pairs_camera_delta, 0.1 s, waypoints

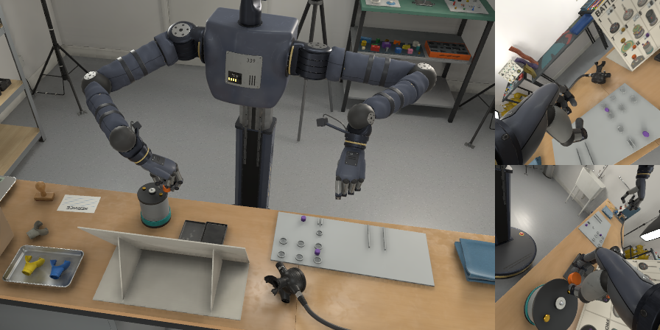R -252 65 1373, -3 75 66, 100 1 4, 21, tips 14 28 124, 24 64 125, 6 65 125, -10 43 56, -22 42 51. L 262 77 1253, -3 75 66, 27 -63 73, 15, tips 17 -26 107, 17 -68 108, 6 -43 74, -10 -41 66, -22 -39 60. Base. Camera 1112, 3 -75 -66

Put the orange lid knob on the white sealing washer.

R: position x=-48 y=-10 z=-9 rotation rx=+0.2 ry=-2.4 rz=-2.1 grip=-14 thumb thumb_x=+0 thumb_y=+11 thumb_z=-3 index index_x=-1 index_y=-5 index_z=-2 middle middle_x=+0 middle_y=-6 middle_z=-2 ring ring_x=+0 ring_y=+0 ring_z=+0 little little_x=+1 little_y=-1 little_z=+1 | L: position x=+1 y=+0 z=+0 grip=-1 index index_x=+0 index_y=-1 index_z=+1 middle middle_x=+0 middle_y=+0 middle_z=+0 little little_x=+0 little_y=+0 little_z=-1 | base forward=+0 left=+0 turn_left=+0.0
